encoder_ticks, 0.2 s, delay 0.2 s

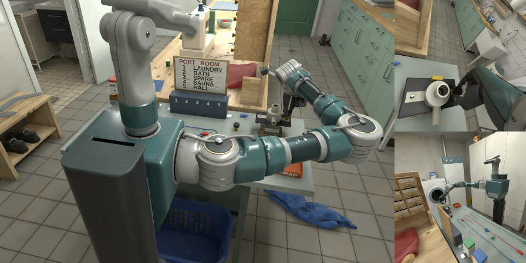R joints 93 67 -86 98 59 -79 64, 593 -372 1006, 0 1 -100, 85 -53 0, 10, tips 15 29 124, 15 65 125, 6 43 69, -10 40 62, -21 40 56. Torso joints 661. Base. Camera -380 -223 1558, 80 18 -58, 22 -97 0
3101,2814,1068,3159,2720,1153,2776,10,15,29,124,15,65,125,6,43,69,-10,40,62,-21,40,56,661,0,0,2048

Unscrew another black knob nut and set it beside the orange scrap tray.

3055,2870,1127,3066,3038,1364,2094,0,18,50,118,18,46,118,6,43,66,-10,41,58,-21,40,54,661,0,0,2048
